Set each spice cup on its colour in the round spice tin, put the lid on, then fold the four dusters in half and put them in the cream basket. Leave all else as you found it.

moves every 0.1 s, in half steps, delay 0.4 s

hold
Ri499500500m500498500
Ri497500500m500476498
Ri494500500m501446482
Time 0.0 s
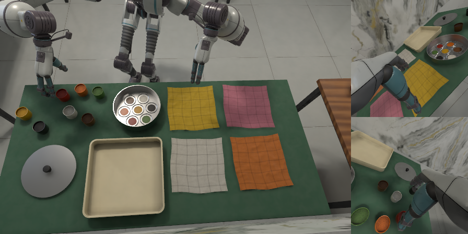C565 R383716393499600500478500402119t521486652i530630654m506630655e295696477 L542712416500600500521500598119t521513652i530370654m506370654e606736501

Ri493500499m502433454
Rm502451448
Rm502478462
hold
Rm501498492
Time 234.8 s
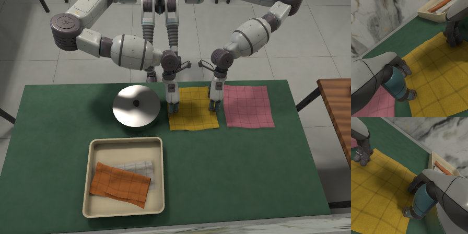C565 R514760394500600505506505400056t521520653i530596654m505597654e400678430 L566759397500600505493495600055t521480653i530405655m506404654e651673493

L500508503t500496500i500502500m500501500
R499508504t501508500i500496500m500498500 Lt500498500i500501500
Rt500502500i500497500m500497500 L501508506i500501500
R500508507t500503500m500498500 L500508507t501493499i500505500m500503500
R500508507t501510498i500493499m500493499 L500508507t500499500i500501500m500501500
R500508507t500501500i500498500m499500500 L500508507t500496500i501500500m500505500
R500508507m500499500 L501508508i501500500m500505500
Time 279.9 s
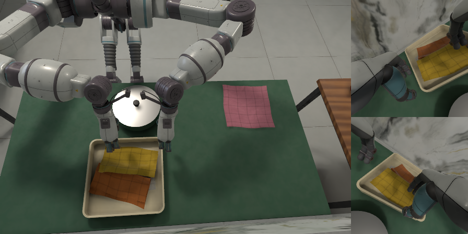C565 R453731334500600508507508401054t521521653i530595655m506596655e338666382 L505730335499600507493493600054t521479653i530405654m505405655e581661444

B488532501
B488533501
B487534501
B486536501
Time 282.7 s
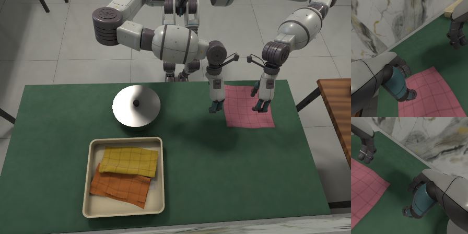C565 R563731383499600508508508401054t521521653i530595655m506596655e447666428 L615730385499600507491493599054t521479653i530405654m505405655e690661495

B491525501
B491523500
B492522500
B493520500
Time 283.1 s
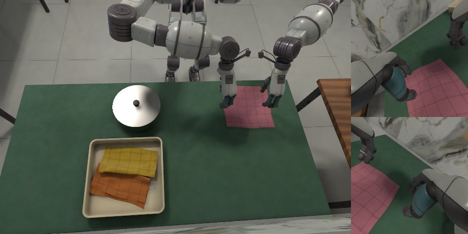C565 R576731390499600508509508401054t521521653i530595655m506596655e461666434 L629730391499600507491493599054t521479653i530405654m505405655e703661501

B493517501
B494515501
B495513500
B496511500
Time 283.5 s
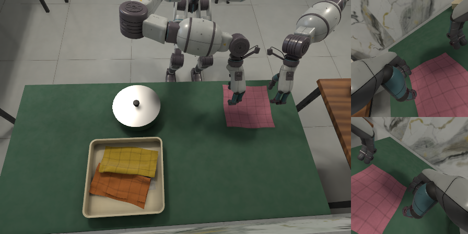C565 R587731394499600508509508401054t521521653i530595655m506596655e471666439 L639730396499600507491493599054t521479653i530405654m505405655e713661506

B497509500
B498507500
B498505500
hold
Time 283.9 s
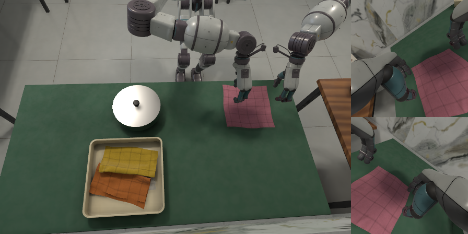C565 R594731397499600508509508401054t521521653i530595655m506596655e478666442 L646730399499600507491493599054t521479653i530405654m505405655e720661510

hold
hold
hold
hold
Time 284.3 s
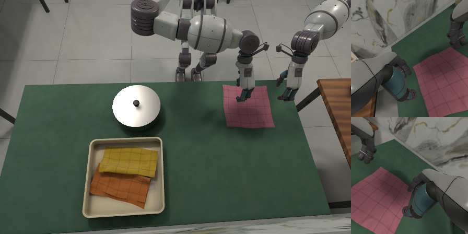C565 R597731399499600508509508401054t521521653i530595655m506596655e481666443 L649730401499600507491493599054t521479653i530405654m505405655e723661511

hold
R498508499 L498508499
R494518498500502500500 L494518495500502500500
R486534495500506500500 L489532492500504500500
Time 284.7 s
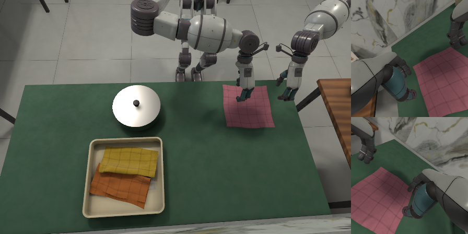C565 R597731399500600508509508401054t521521653i530595655m506596655e481666443 L649730401499600507491493599054t521479653i530405654m505405655e723661511

R483546492497508500500 L487546488498506499500
R480556490497508500500e491524498 L485556486498508499500
R480558490497508500500e494524498 L483558487497508500500
R483556492497508500500e494524498 L486556489497506500500
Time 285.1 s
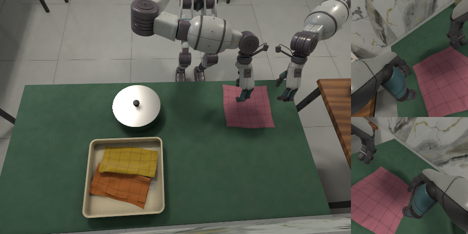C565 R596733399500600508508508401054t521521653i530595655m506596655e480667443 L648732400499600507491493599054t521479653i530405654m505405655e722661510

R486552495498506499500 L489552492e497518485
R491546498500504500500 L494546495500502500500e498520489
R496546499 L497544500500502500500
R500532497 L498532499
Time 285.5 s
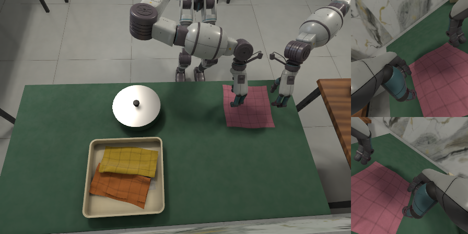C565 R592744397500600506503506400054t521521653i530595655m506596655e479672443 L645743398500600506497494600054t521479653i530405654m505405655e721664506

R500528500e501512498 L500528500
R499522502e503504500 L500522500
R500518500 L500518500e503510500
R500516500 L500516500
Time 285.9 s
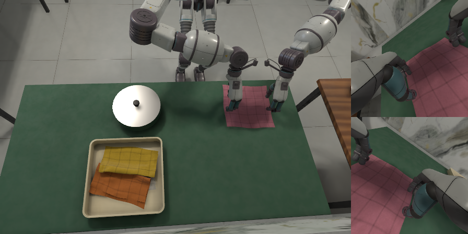C565 R590755396500600506499506400054t521521653i530595655m506596655e478678442 L643753396500600506499494600054t521479653i530405654m505405655e720668503

R500516500 L502516501
R500510500 L502510501
R500512500500500500500 L500512500i500499501m501499500
L501512498i500499501
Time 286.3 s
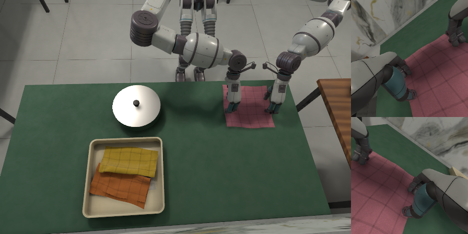C565 R590759396500600505499505400054t521521653i530595655m506596655e479680442 L643758396500600505499495600054t521479653i530405654m505405655e719669501

hold
hold
Li500497500
R500508500t500502500i500499500m500499500 L502510501t500498500i500499500m499501500
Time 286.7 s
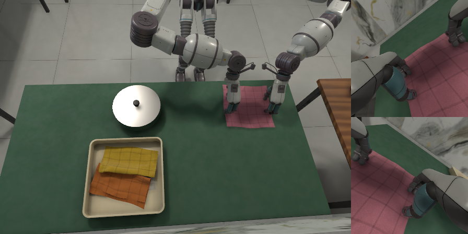C565 R590761396500600504499504400054t521521653i530595655m506595654e479681441 L643759396500600504499496600054t521479653i530406654m506405654e720671501

Rt500504500i500498500 Lt501497500i500502500
R500508503t500502500i500499500 L500508503t501492499i500505500m500502500
R501508506m500500501 L501508506t500498500i500502500m500502500
R500508507t500507499i500495500m500498500 Lt500497500i500503500
R500508507t500501500i500498500m500499500 L501510508t500490498i500509499m500504499
R500508507t500503500i500499500m500495500 L501510508t500499500i500501500m500503500
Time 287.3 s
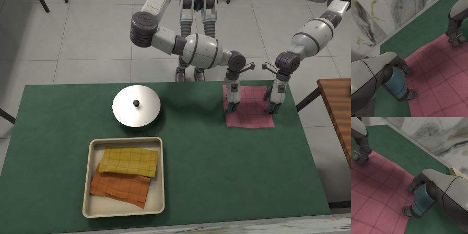C565 R590761396500600504499504400052t522522653i530594655m506595654e478681441 L643759396500600504499496600052t521478653i530406654m506405654e720671502

R500508507t500502500m500495500 L501510508t500499500m500505500
R500508507t500503500i500499500m500495500 L501508508t500501501m500504501
R501508506t500503500i500499500m500494500 L500508507i500501500m500504500
R502508507t500503500i500499500 L500510507t500498500i500504500m500501500
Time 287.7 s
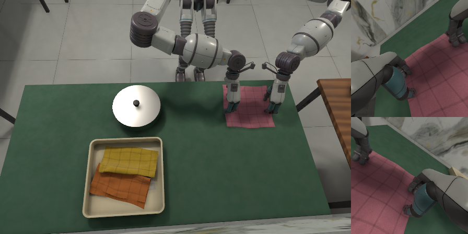C565 R590761397500600504499504400048t522527653i530597655m506594654e478681442 L643759397500600504499496600046t522472653i530405655m506407654e720671502

R501508508i500499499m500498499 L501510508t501489498i500511499m500503499
R500510510t500503500 L501510508t500499500i500501500m500503500
Rm500499499 L501510508t500498501i500501500m500504501
R500508507t499503500i500500501m500499500 L501510508t499501501m500504501
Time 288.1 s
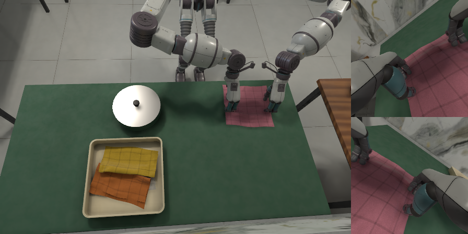C565 R590760398500600504499504400046t522529653i530599655m506591655e478681442 L643759398500600504499496600043t522470653i530403655m506412655e721671503

Rm500499500 L501510506t500497499i500506499m500501499
Rt500503499i500496500m500498499 Lt500501500i500502500m500503499
Rt501511497i500489499m500494499 Lt500497499i500504500m500503499
Rt500500501i500497500m500497500 Lt501487497i500511499m500506499
